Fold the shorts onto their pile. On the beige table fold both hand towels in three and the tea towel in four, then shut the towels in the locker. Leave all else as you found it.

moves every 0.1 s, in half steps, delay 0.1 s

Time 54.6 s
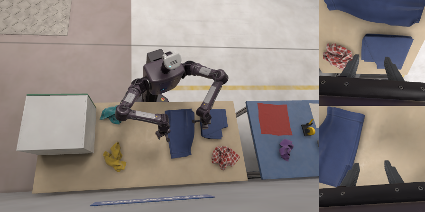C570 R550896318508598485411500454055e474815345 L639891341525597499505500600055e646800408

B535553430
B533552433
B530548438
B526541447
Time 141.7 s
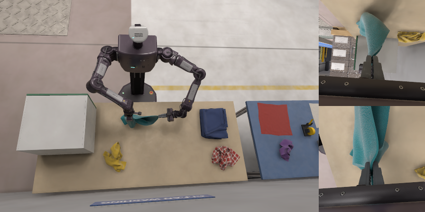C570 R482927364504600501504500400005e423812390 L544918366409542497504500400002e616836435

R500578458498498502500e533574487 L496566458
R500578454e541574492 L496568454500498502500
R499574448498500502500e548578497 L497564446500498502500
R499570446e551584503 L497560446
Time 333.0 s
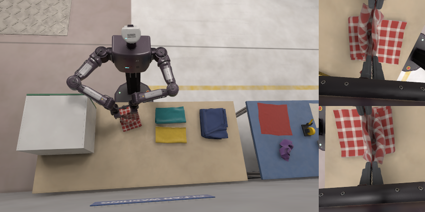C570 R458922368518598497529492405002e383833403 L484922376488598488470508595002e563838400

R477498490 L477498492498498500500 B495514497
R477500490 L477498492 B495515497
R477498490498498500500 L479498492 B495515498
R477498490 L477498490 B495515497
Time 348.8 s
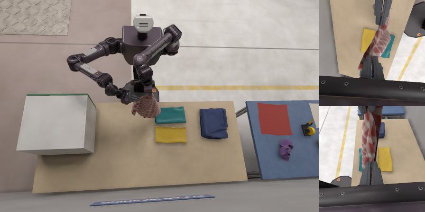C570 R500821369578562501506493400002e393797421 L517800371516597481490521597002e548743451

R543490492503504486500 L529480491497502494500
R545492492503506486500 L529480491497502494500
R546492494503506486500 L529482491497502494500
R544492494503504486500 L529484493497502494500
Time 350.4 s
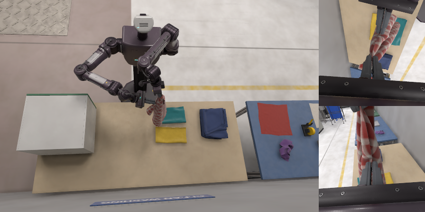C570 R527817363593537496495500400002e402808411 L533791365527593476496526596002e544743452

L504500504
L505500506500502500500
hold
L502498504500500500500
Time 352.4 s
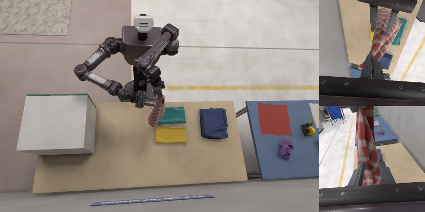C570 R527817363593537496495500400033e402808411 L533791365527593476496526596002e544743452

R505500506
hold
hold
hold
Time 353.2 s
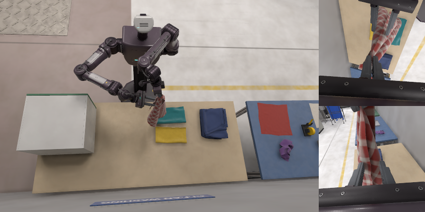C570 R526817363593537496495500400033e401808412 L533791365527593476496526596002e544743452

R457494508500500500506
R459498508
R458502506500500500503
R456516506
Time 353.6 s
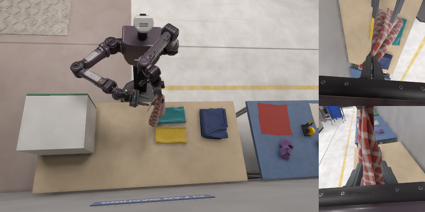C570 R516816364593537495495500400039e395809417 L533791365527593476496526596002e544743452

R453536508500500500504
R451556509e467516535
R451570511500500500503
R457578510
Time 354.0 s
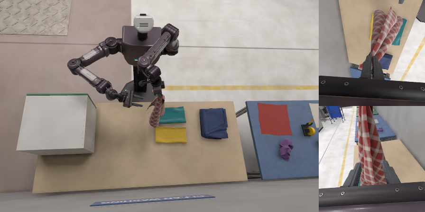C570 R505824365593537495495500400046e388812425 L533791365527593476496526597002e544743452

R465578509
R474572506
R480568506
R482568506
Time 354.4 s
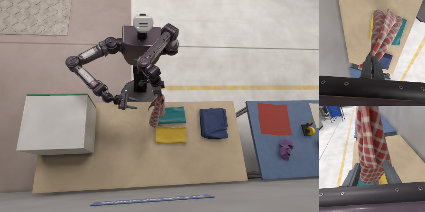C570 R496840366593537495495499400049e383817431 L533791365527593476496526596002e544743452

R484566505
R486566505
R489568507e500510502
R493568507
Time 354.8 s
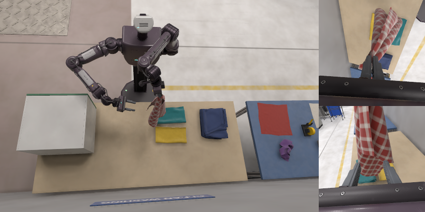C570 R492856366593537495495500400049e382821434 L533791365527593476496526596002e544743452

R496562502
R500540502
hold
R502500504
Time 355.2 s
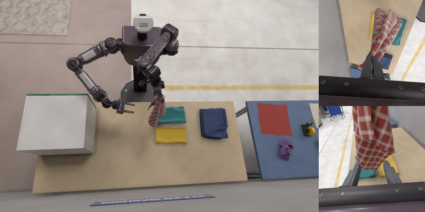C570 R491868367593537495495500400049e382823434 L533791365527593476496526596002e544744452

hold
hold
hold
hold
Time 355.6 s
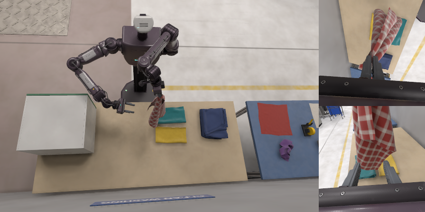C570 R491869367593537495495500400049e382823434 L533791365527593476496526596002e544744452

hold
hold
hold
hold
hold
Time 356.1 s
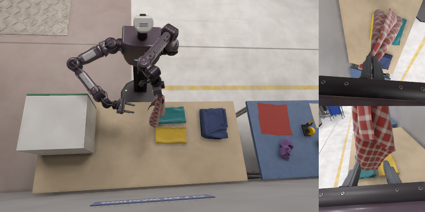C570 R491869367593537495495500400049e382823434 L533791365527593476496526596002e544744452

hold
hold
R502498502
hold
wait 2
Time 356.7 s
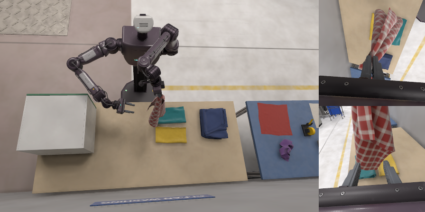C570 R491869367593537495495500400049e382823434 L533791365527593476496526596002e544744452

hold
hold
hold
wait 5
R509494493500486498500
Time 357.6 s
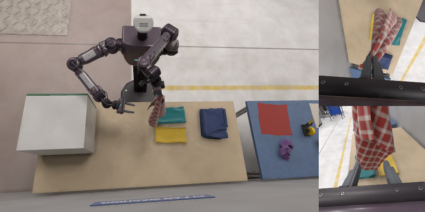C570 R491869367593537495495500400049e382823434 L533791365527593476496526596002e544744452

R517488484502474496497
R522486480502470496500
R522486480502472496500
R522484480502472496500
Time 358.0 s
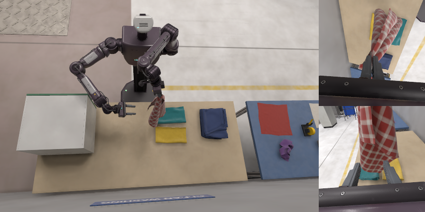C570 R494867363593534512513500401049e389823425 L533791365527593476496526596002e544744452

R520486482502470496497
R521484484502470496500
R520484482501472494500
R520486482501472494500
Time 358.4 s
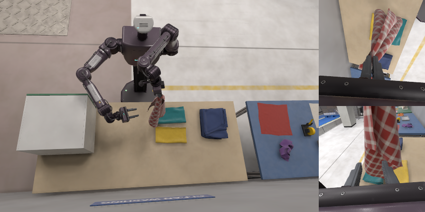C570 R498864358589530533535501406043e402819412 L533791365527593476496526596002e544744452

R520486482502470496497
R520486480502470496500
R520486480500472496500
R520484482502472496500
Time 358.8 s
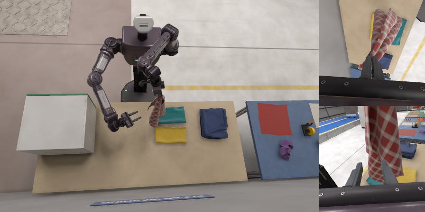C570 R502861353581526553555501416040e423813401 L533791365527593476496526596002e544744452

R519484486502474496500
R514492497500482496500
hold
R499498508
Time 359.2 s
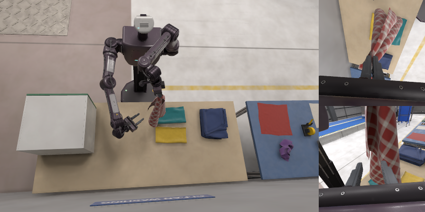C570 R505859349572524565567499426040e444817397 L534791365527593476496526596002e544744452

hold
hold
hold
R501500508
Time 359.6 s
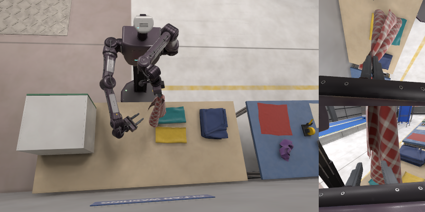C570 R504859350572524565567499426040e444818397 L533791365527593476496526596002e544744452

R501498510
hold
hold
hold
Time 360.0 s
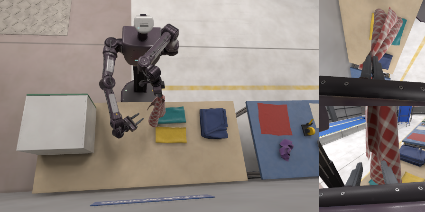C570 R505859350572524565567499426040e443817397 L533791365527593476496526596002e544744452

hold
hold
hold
hold
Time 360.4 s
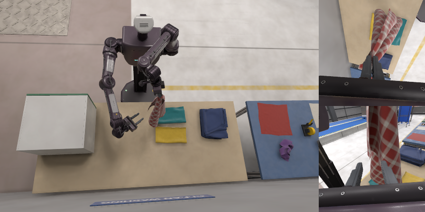C570 R504859350572524565567499426040e443817397 L533791365527593476496526596002e544744452

hold
R501498508
hold
R501498508500500500496
R506500518
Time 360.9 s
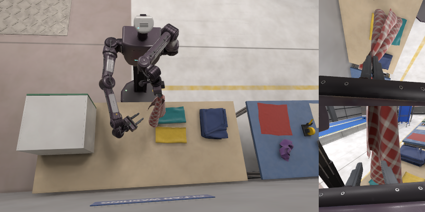C570 R504859350572524565567499426040e443817397 L533791365527593476496526596002e544744452

R513504529502500500493
R515504533502498498500
R517504533502498498497
R517504531
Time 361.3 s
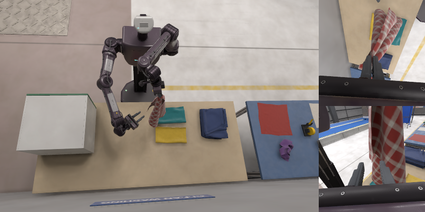C570 R507860355572522566568499427030e439815398 L533791365527593476496526596002e544744452

R519506528502500498500
R519506526
R521506526
R523504526
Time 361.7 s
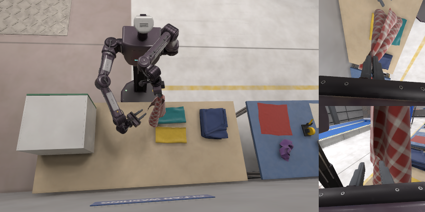C570 R511862360572521566568499427030e436815398 L533791365527593476496526596002e544744452

R523504526
R523504526
R522504524
R524506524
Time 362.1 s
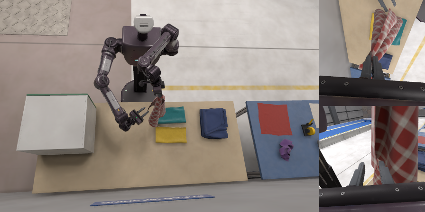C570 R516863365572521566568500427030e434815398 L533791365527593476496526596002e544744452

R522504522
R513502515
hold
hold
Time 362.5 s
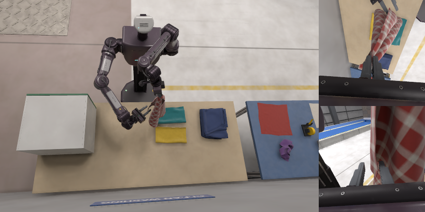C570 R519864368572521566568500427030e433816398 L533791365527593476496526596002e544744452

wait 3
R502498502
R502498500
R502498502500498500500
hold
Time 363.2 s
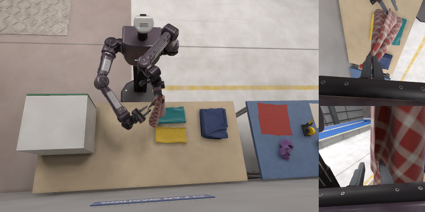C570 R519864368572521566568499427030e434816398 L533791365527593476496526596002e544744452

R500498504500500500500
R500498504500500500494
hold
hold
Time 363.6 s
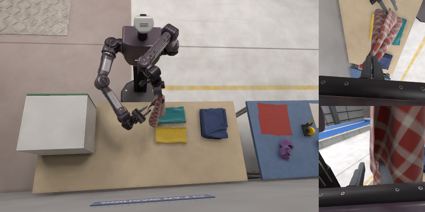C570 R519864368571521567569500427030e434816398 L533791365527593476496526596002e544744452

hold
hold
hold
R502498504500500500494
hold
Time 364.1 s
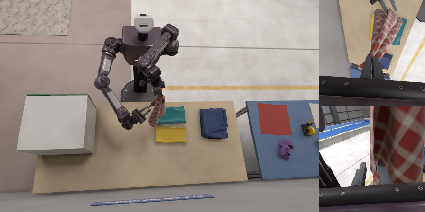C570 R519864368571521567569500427024e434816398 L533791365527593476496526596002e544744452

hold
R500500504500500500494
hold
hold
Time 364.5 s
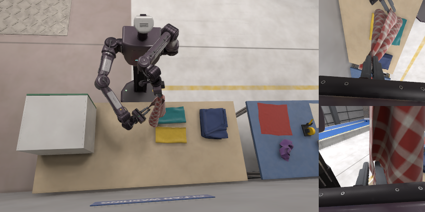C570 R519864368571521567569500427012e435816398 L533791365527593476496526596002e544744452

R502498504500502500496
hold
R500498504500500500497
hold
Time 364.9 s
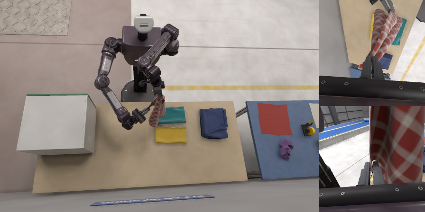C570 R520864368572520567568500427007e434817398 L533791365527593476496526596002e544744452

hold
R502498502
hold
hold
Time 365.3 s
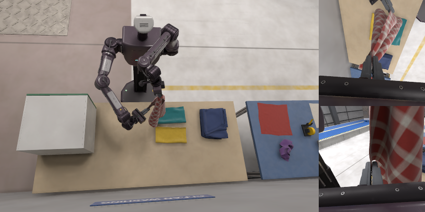C570 R520864367572520567568500427002e435817398 L533791365527593476496526596002e544744452

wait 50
R476492504495506507500 L501502508500500502500
R452484505489510513500 L499506512503502506500
R440480504487512515500 L495508515503502506500e518494498
R442482505490514517500 L496510516503502506500e516494502
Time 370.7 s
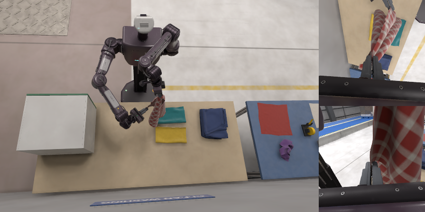C570 R515862367573526563565500424002e428813400 L533792365525594477496525597002e546743452

R442480507490514517500 L498510516503502506500
R445480509490512517500 L498512516503502506500
R449480509490512517500 L498514516503502506500
R451482511489512515500 L500516518503502508500
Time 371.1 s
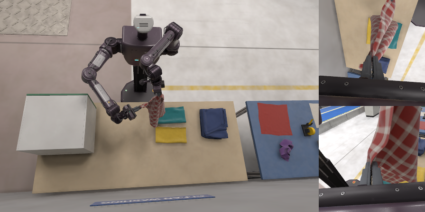C570 R502858368575540553557501418002e413805405 L532794368521595478496523597002e551742454

R451480513489512515500e455462536 L498514518
R451480517490512517500e457460538 L498514520503500506500
R450478519490512517500e464464540 L496516522503502508500
R450478521492512519500e469470537 L496518522503502508500
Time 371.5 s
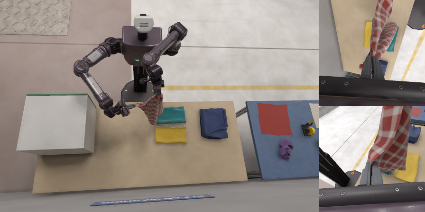C570 R490854370574553541549500413002e401797414 L531798371516597480496521598002e557741454

R452476521492510521500 L496518522505502506500
R450476521492510521500 L496520522505502506500
R448474523494512521500 L494524525505500508500
R448474525494512521500 L494526527505500508500
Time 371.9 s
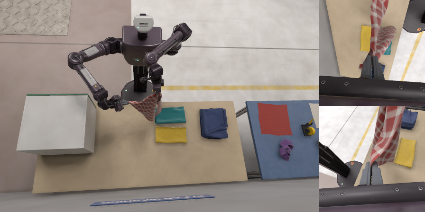C570 R478850374569566531541500409002e393791424 L529802376511598482497518598002e565742453

R450474527494510521500 L495526529505502508500
R452474527494510521500 L493526531505502508500
R456476528492510521500 L495528529505500506500
R458478528492512521500 L495528529507500505500
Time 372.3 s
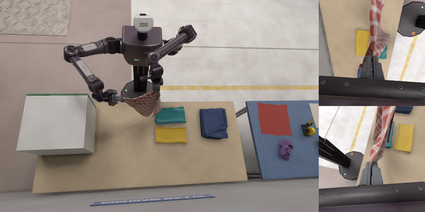C570 R467844379560577521532501405002e387787434 L527808381505599485496515599002e573743452

R462480528494512519500 L493528529507502507500
R467482529496510518500 L493528529505502508500
R471484531496508518500e496484524 L495526529505500506500
R475484531498508518500 L497524528505500506500
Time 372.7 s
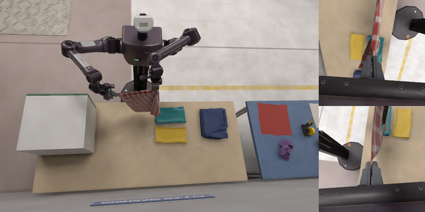C570 R457840384550586512523500403002e383786442 L525815387501599489496511599002e580746450

R477486530498508518500 L497526530505502506500
R477486528498508518500 L495526531505500506500
R477488528500508516500e502484516 L495526531504500504500
R479488530500508516500e504480518 L495526529504500504500
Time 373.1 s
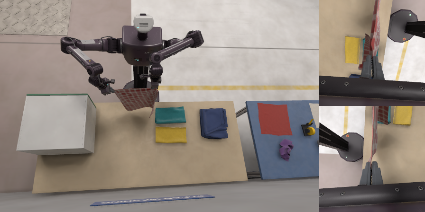C570 R451837390538592507517500401002e382783447 L523820393497600493496507600002e586749448

R481488530498508516500e506476520 L495526531505500506500
R483490530498508518500e508468523 L497528532505500506500
R485490532500508518500e512464525 L499528532505500506500
R487490531500508516500e512466525 L499528532504500504500
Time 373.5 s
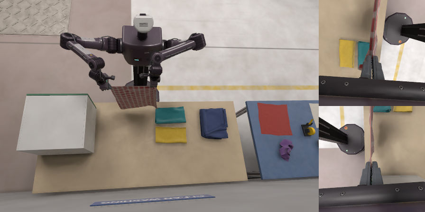C570 R446835396527596503511500401002e382779452 L521827399493600496496504600002e591752446

R489492531498508516500e514468523 L499528532504500504500
R491496529498508516500e514470519 L499524530504500504500
R494498519499504510500 L502516520
R499498508500502504500
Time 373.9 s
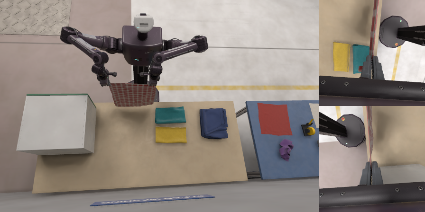C570 R444834402516599500505500400002e384773458 L520833405489599499496501600002e595756444

hold
L504500502
hold
hold
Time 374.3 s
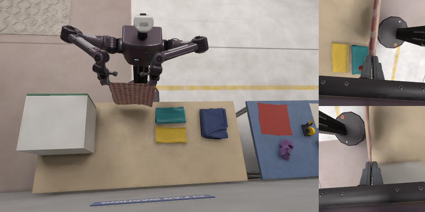C570 R444834403514599500504500400002e384772459 L520833405489599499496501600002e596756444

R500498504
hold
hold
hold
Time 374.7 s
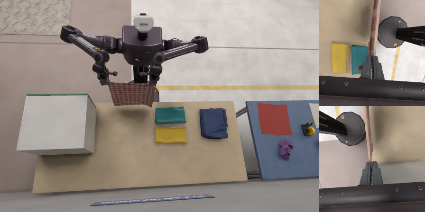C570 R444834403514599500504500400002e384772459 L519833406489599499496501600002e596756444

hold
hold
hold
hold
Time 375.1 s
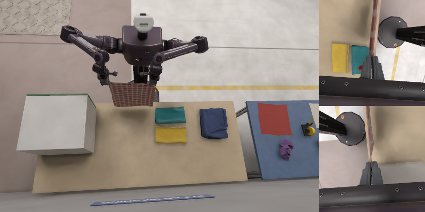C570 R444834403514599500504500400002e384772459 L519833406489599499496501600002e596756444

hold
hold
hold
hold
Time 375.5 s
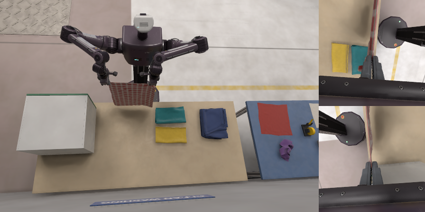C570 R444834403514599500504500400002e384772459 L519833406489599499496501600002e596756444

hold
hold
hold
hold
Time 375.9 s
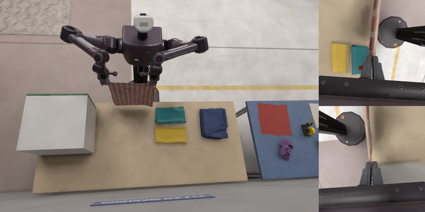C570 R444834403514599500504500400002e384772459 L519833406489599499496501600002e596756444

hold
hold
hold
hold
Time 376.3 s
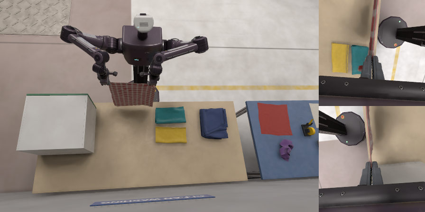C570 R444834403514599500504500400002e384772459 L519833406489599499496501600002e596756444

hold
hold
R499508510 L507508511
R500518518 L508518519
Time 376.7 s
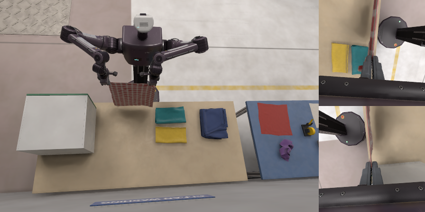C570 R444834403514599500504500400002e384772459 L519834406489599499496501600002e596756444

R500522520 L506524520
R500522516 L507524515
R497524510 L507524511
R499524506 L507526505
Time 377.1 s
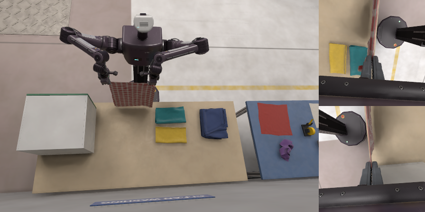C570 R443839406514599500504500400002e382776459 L520838409489599499496501600002e597758443

R500526500e495518484 L508528499
R499526494e494520480 L508528495500500498500
R499526488498500502500e494520478 L507528489498500498500
R498526484496500502500 L509528485
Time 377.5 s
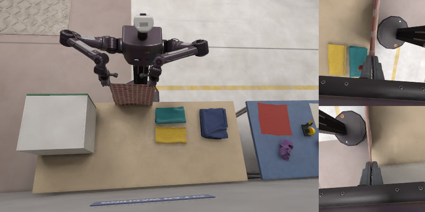C570 R443845405514599500504500400002e380780457 L519845408488599499496501600002e597760440

R500528484496500500500 L508528483498500496500
R500528482e498516480 L508530481498500496500
R500528478498500500500 L508530477496500496500
R500528474496500500500 L510530473
